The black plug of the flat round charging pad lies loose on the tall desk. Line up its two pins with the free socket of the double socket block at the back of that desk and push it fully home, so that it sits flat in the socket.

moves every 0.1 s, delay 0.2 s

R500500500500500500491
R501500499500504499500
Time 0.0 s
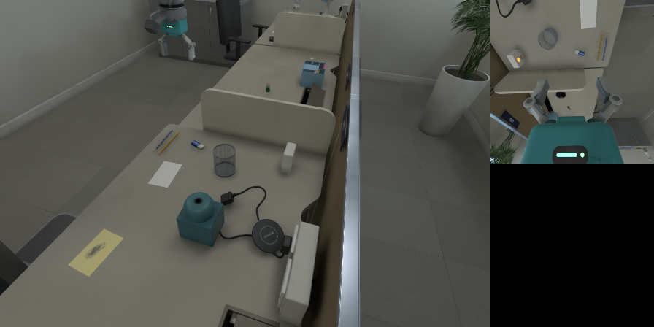C542 R455572439500600500405500531070e431523435

R503500497501510498500
R506500495502517497500
R508500494503523496500
R509499492503527495500
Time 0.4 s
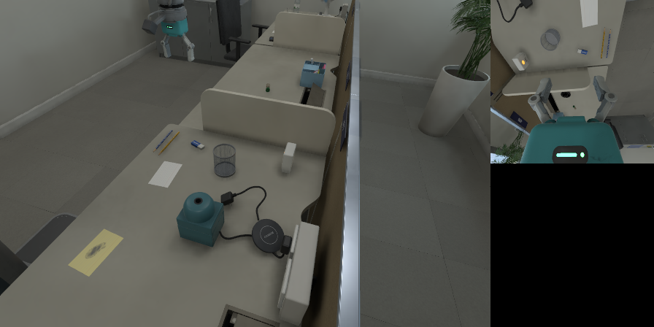C542 R456572438502600501409502541061e431523434

R510499491504530495500
R510499491505532495500
R511498490506532495500
R510498490507532495500
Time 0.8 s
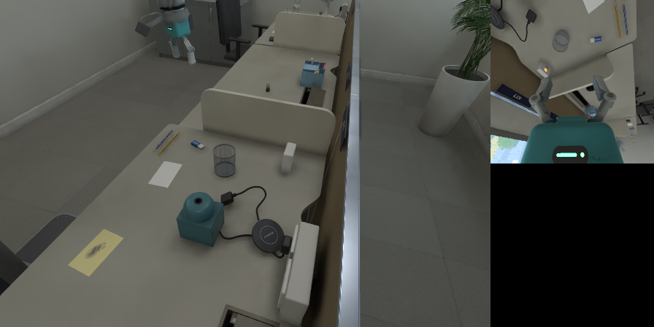C542 R461571435511599504434504575061e431523430

R510498490507532495500
R510498490507531496500
R510497490508531496500
R510497490509532496500
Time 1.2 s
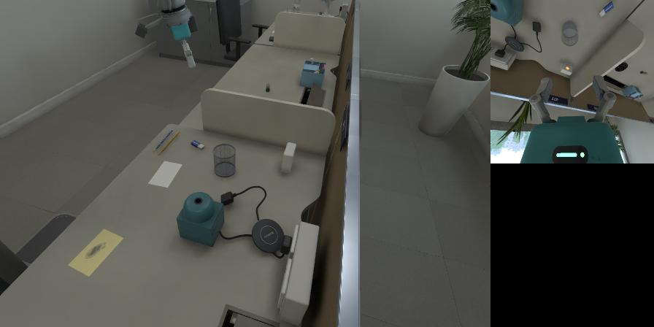C542 R465571431520598507477498597061e431523425

R509497489510531496500
R509496489510531496500
R509496489511531496500
R509496489512530496500
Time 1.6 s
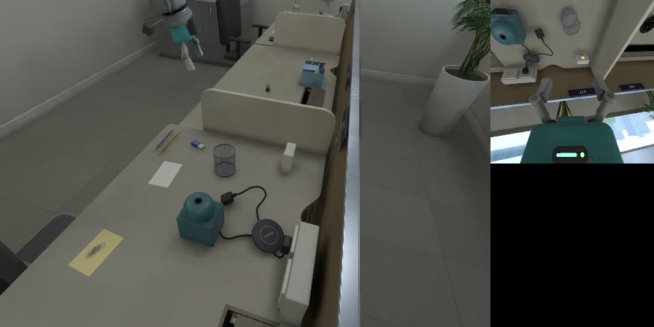C542 R470569426531595509529482594061e431523419

R509496488512530496500
R509496488513530497500
R509495488514530497500
R508495488514529496500
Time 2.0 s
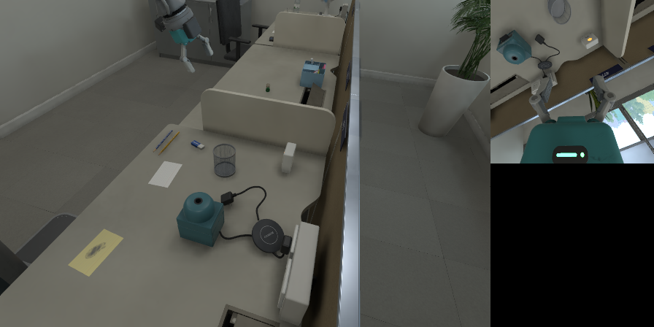C542 R474568421539592511562466571061e430523416

R508494488514529496500
R508494487515529497500
R508494487516529497500
R507494487516528496500
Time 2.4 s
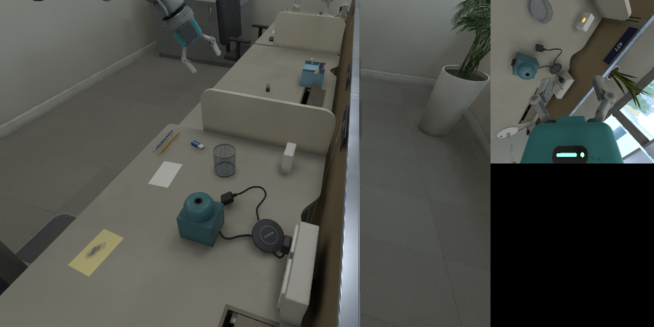C542 R478565416548587511582451529061e430523411

R507494487516527496500
R507494487517527496500
R507494486518527496500
R506494486519527496500
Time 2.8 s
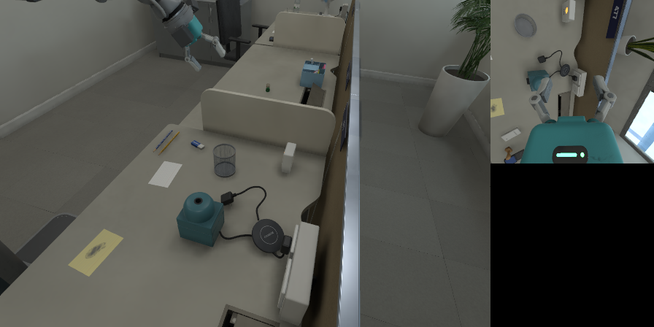C542 R481563410556582510582446480061e429523406

R506493486520527496500
R506493486520526495500
R506492486520525495500
R505492485520525496500
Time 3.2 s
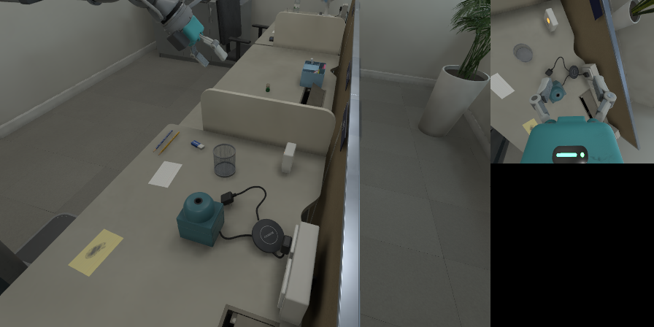C542 R484560404565576509561456435061e428523402

R505492484521525496500
R504493486520522495500
R504493488518520495500
R503494490514515496500
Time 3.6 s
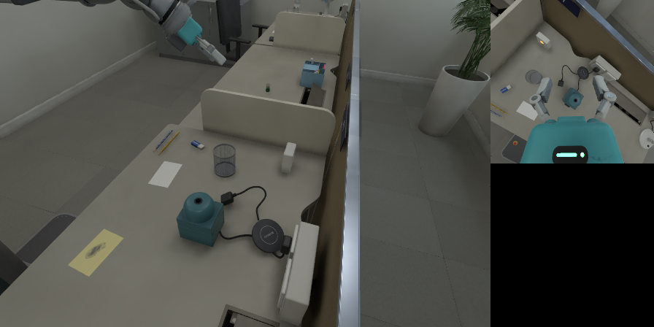C542 R487557397572569507529479407061e427523397

R502496492511511498500
R501498495507507499500
hold
R500499501
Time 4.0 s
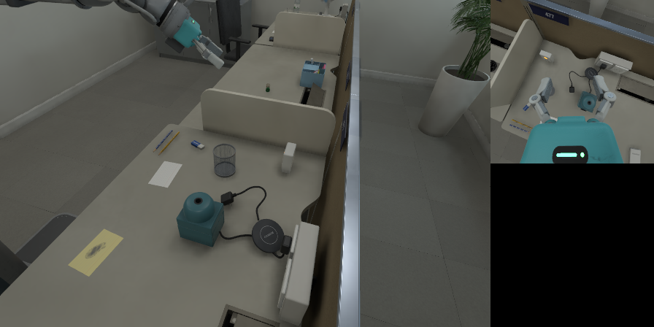C542 R488555394576565505508498400061e426523394

hold
hold
R500500500
R500503500
R500506500e500507500
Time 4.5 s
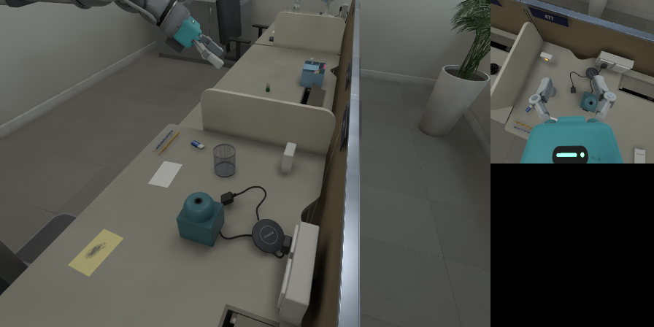C542 R488555394576565505507499400061e426523394

R500510500e500510500
R500513500e500514500
R500517500e500517500
R500519500e500519500
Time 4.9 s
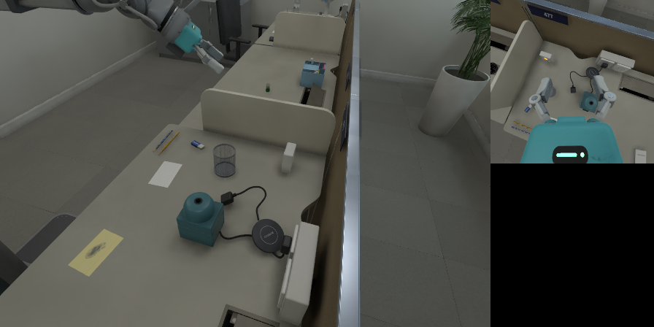C542 R488559394576565505507499400061e426527394

R500522500e501520500
R500525500e501522500
R500528500e502522500
R500526500e501521500
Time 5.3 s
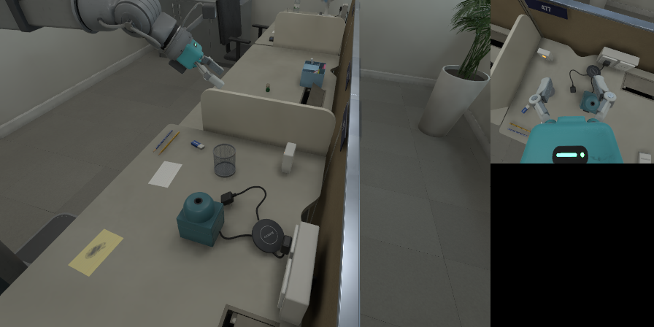C542 R488568393576565505507499400061e427536394

R500525500e500521500
R500525500e500522500
R500526500e501521500
R500525500e500521500
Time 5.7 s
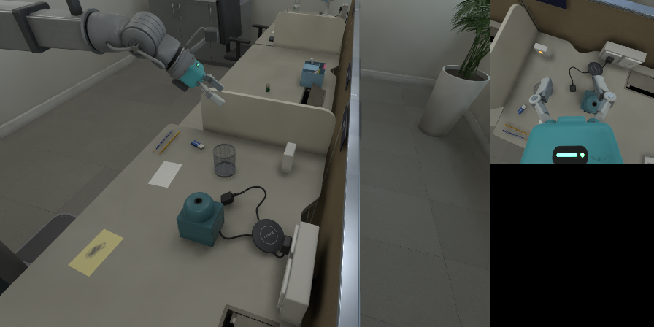C542 R488577393575566505507499400061e427544394

R500525500e500522500
R500525500e500522500
R500525500e500521500
R500525500e500522500
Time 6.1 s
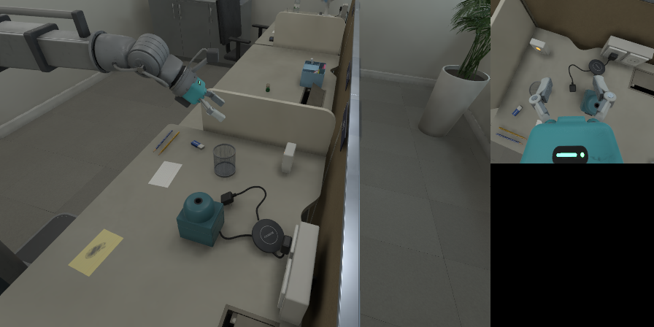C542 R488587393575566505507499400061e427554394

R500525500e500522500
R500526500e500521500
R499526500e500521500
R500526500e500521500
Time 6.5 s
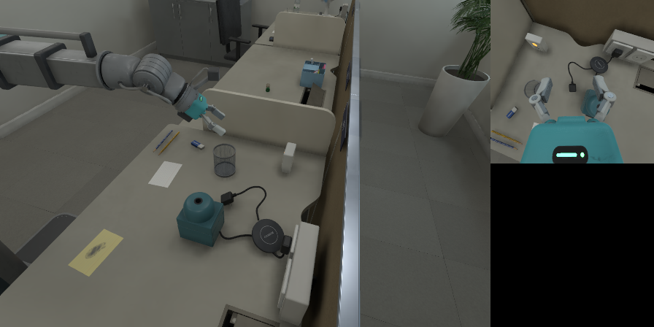C542 R488597393575566505507499400061e427564394

R500525500e500522500
R500525500e500522500
R500525500e500522500
R500526500e501522500
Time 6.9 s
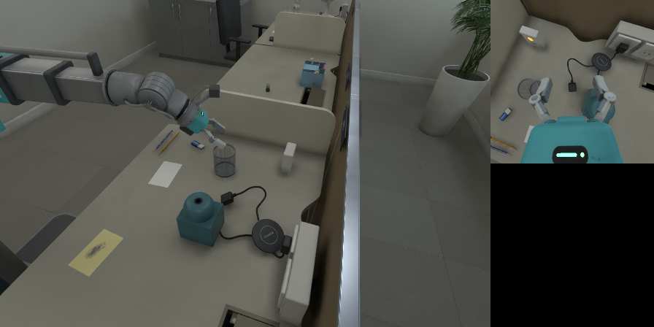C542 R488607393575566505507499400061e427574394

R500526500e500522500
R500525501e500521500
R500525501e500522500
R500525500e500521500
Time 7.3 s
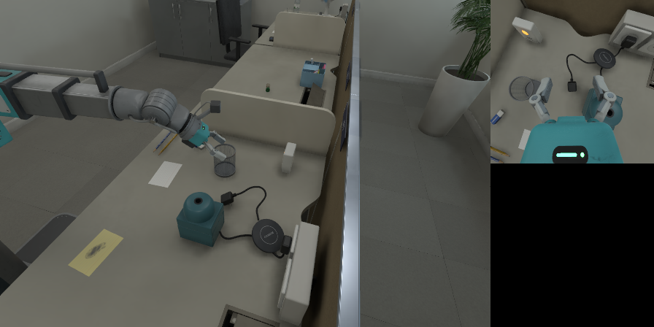C542 R488617393575566505507499400061e427584394

R500526500e500522500
R500525500e500522500
R500525500e500521500
R500525500e500521500
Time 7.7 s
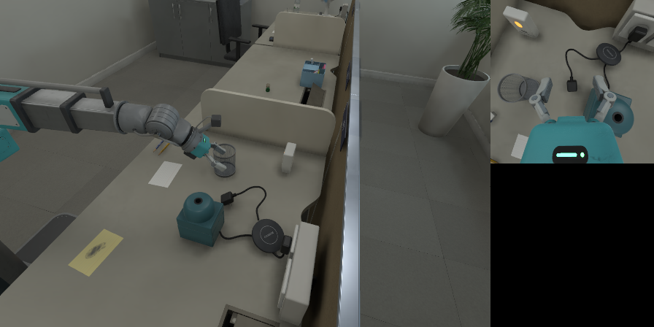C542 R488627394575566505507499400061e427594394

R500525500e500522500
R500525500e500522500
R500525500e500521500
R500525500e500522500
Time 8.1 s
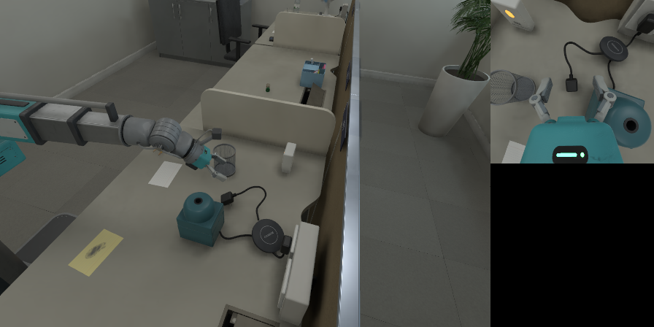C542 R488637394575566505507499400061e427604394

R500525500e500521500
R500523500e499522500
R500520500e498521500
R499517500e498519500
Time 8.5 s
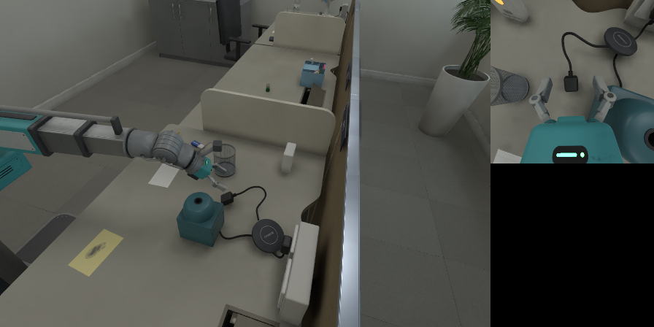C542 R488648394575566505507499400061e427616394

R499512500e499513500
R500507500e500508500
R500504500e500504500
hold
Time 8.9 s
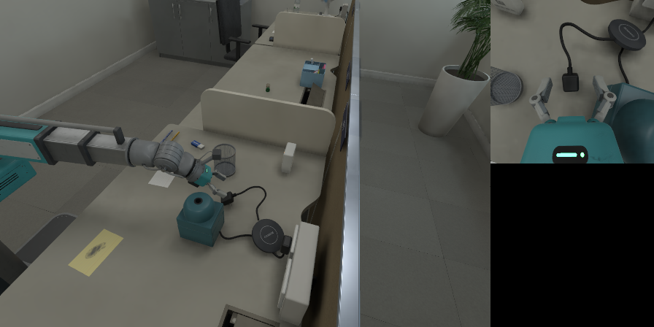C542 R488654394576565505507499400061e426622394

R500500500
hold
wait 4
R502500504
R503500507500501500500
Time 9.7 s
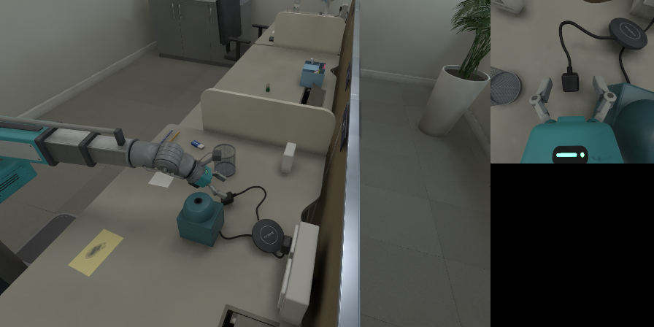C542 R488654393576565505507499400061e426623394

R502499505
hold
hold
hold
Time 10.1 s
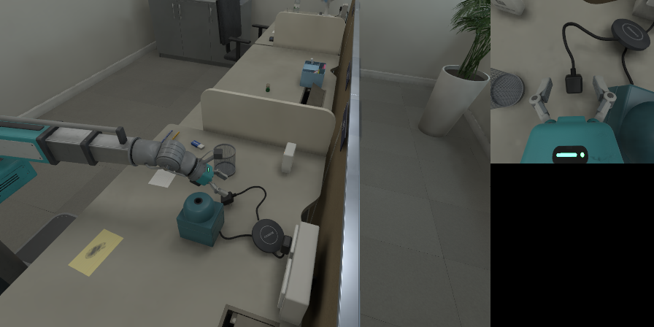C542 R489654395576565504506498400061e427623396

R500502500
R500509500e500509500
R500517500e500517500
R500523500e501521500
R500525500e501522500
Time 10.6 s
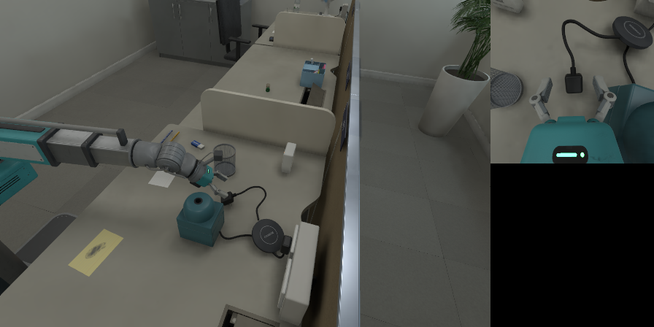C542 R489657395576565504506499400061e427624396

R500523500e500522501
R500516500e499518501
R500507500e499509501
R500501500e499502500
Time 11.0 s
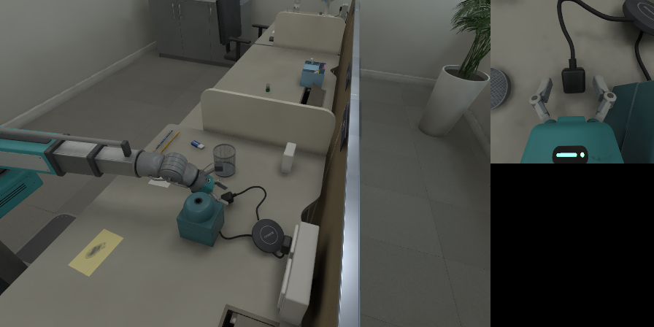C542 R489668395576565504506499400061e427636396

hold
hold
R500500500500500500460
R500500500500500500460
R500500500500500500460
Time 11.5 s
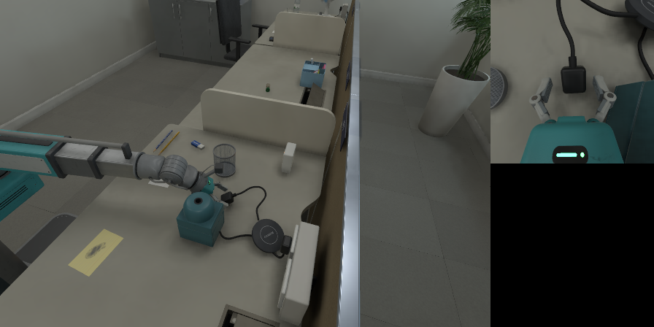C542 R489668395576565504506499400060e427636396

R500500500500500500460
R500500500500500500460
R500500500500500500462
hold
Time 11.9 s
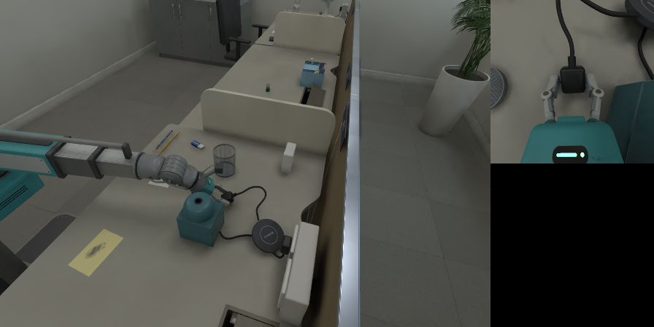C542 R489668395576565504506499400036e427636396

hold
hold
hold
R500497500
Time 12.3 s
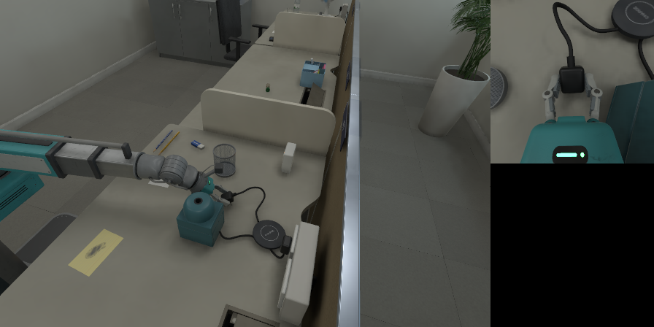C542 R489668395576565504506499400035e427636396

R500491500e499491501
R500482500e499484501
R500476500e499479501
R500474500e498478501
R500477500e499479501
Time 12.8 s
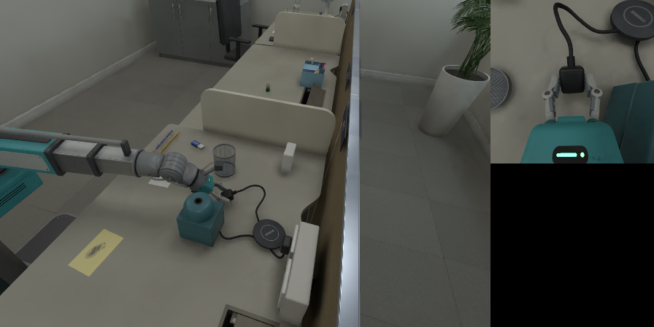C542 R489664395576565504506499400035e427632396

R500484500500500500500e500485501
hold
hold
hold
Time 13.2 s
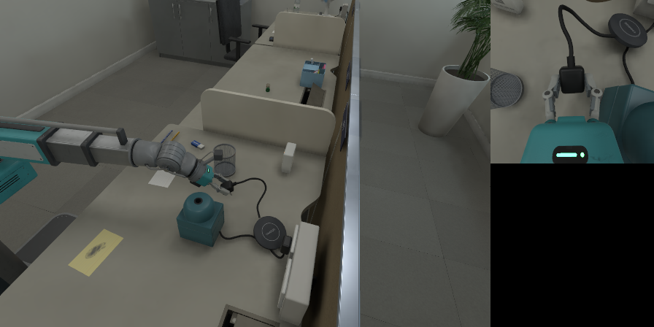C542 R489655395576565504506499400035e427623396

hold
R500499501499499499500
R505498501496497498500
R511497502493494497500
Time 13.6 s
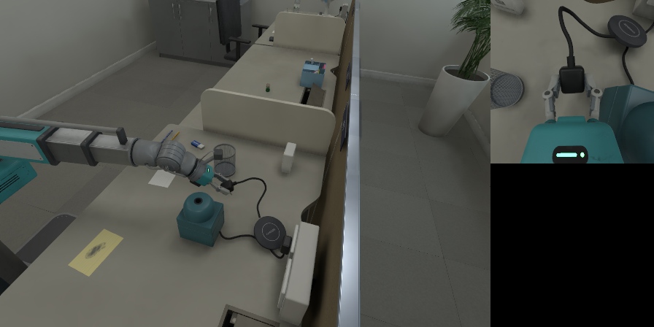C542 R489655395576565504506499400035e427623396

R516495502489491496500
R520494501485489495500
R523492499482488495500
R524492497481488495500
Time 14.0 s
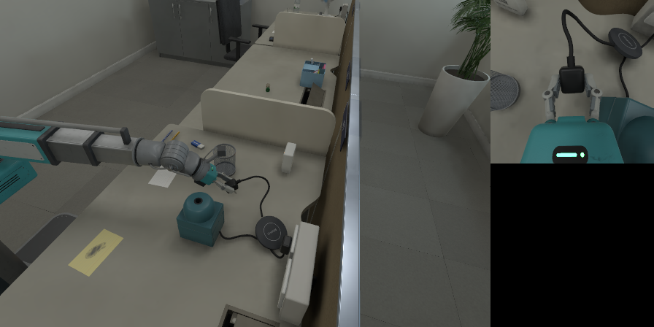C542 R494653396579561504516485403035e432624397

R522491494480488494500
R522491492479488494500
R520492490479489494500
R519491487479490495500
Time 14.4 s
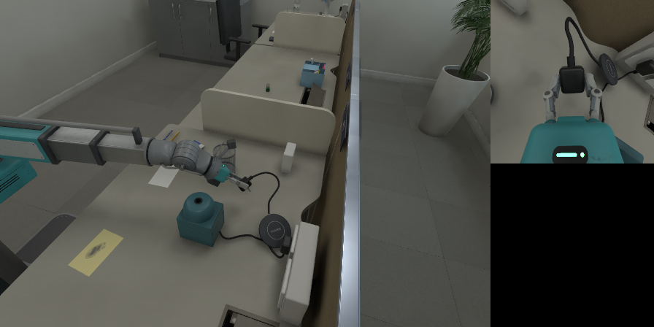C542 R504650395583555501531455416035e440623396

R518491485478490495500
R517491484478491495500
R516492481477492496500
R514491479477492496500
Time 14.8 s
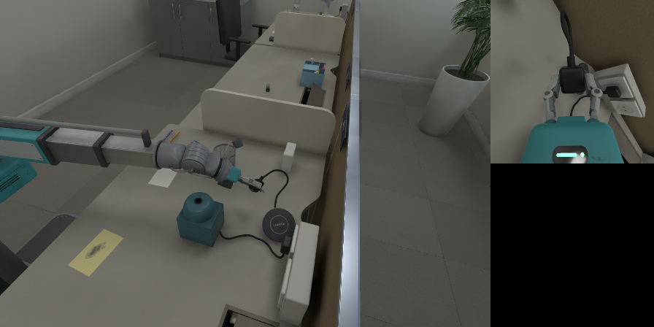C542 R512647390587549498537432437035e445623393

R512491478477492497500
R511491477477493497500
R510492475477494498500
R508492473476495499500
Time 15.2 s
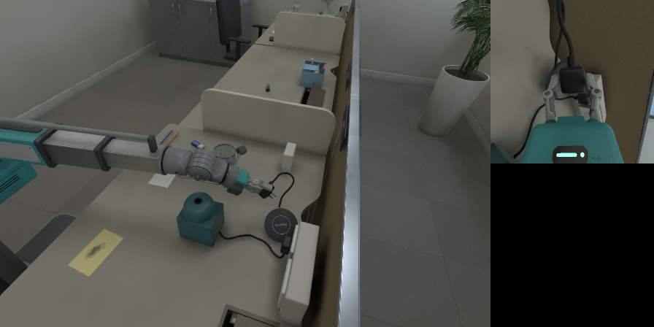C542 R519644381591542494538413469035e450623387

R507493473476495499500
R505493473476495500500
R503494471476496501500
R502494470476496501500
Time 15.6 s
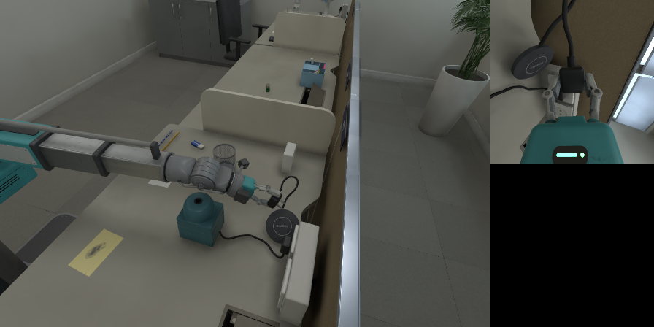C542 R523641370593535488536407505035e453623380

R501494470476496502500
R499495470476497503500
R497496471476497504500
R495497470476497505500
